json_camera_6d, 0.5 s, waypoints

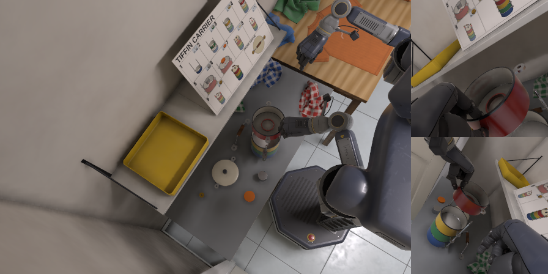R 409 -292 1241, 3 43 90, -76 60 -26, 24, tips 15 20 124, 15 74 125, 6 44 74, -10 40 66, -22 39 60. L 309 -30 1224, -21 27 94, 97 18 16, 0, tips 14 -41 124, 20 -52 126, 7 -45 63, -10 -43 56, -22 -42 51. Base. Camera 1484, -13 -34 -93
{"right": {"position": [0.409, -0.292, 1.241], "rotation": [0.653, 0.678, -0.338, -0.757, 0.599, -0.260], "gripper": 0.024, "thumb": [0.015, 0.020, 0.124], "index": [0.015, 0.074, 0.125], "middle": [0.006, 0.044, 0.074], "ring": [-0.010, 0.040, 0.066], "little": [-0.022, 0.039, 0.060]}, "left": {"position": [0.309, -0.030, 1.224], "rotation": [0.124, -0.945, 0.303, 0.971, 0.179, 0.161], "gripper": 0.000, "thumb": [0.014, -0.041, 0.124], "index": [0.020, -0.052, 0.126], "middle": [0.007, -0.045, 0.063], "ring": [-0.010, -0.043, 0.056], "little": [-0.022, -0.042, 0.051]}, "base": [0.000, 0.000, 0.000]}

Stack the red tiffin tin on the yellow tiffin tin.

{"right": {"position": [0.409, -0.292, 1.241], "rotation": [0.652, 0.678, -0.338, -0.757, 0.599, -0.260], "gripper": 0.025, "thumb": [0.015, 0.020, 0.124], "index": [0.015, 0.073, 0.125], "middle": [0.006, 0.044, 0.074], "ring": [-0.010, 0.040, 0.066], "little": [-0.021, 0.039, 0.060]}, "left": {"position": [0.315, -0.010, 1.274], "rotation": [0.155, -0.943, 0.293, 0.965, 0.208, 0.160], "gripper": 0.000, "thumb": [0.024, -0.057, 0.117], "index": [0.020, -0.035, 0.118], "middle": [0.007, -0.044, 0.063], "ring": [-0.011, -0.043, 0.056], "little": [-0.021, -0.041, 0.052]}, "base": [0.000, 0.000, 0.000]}
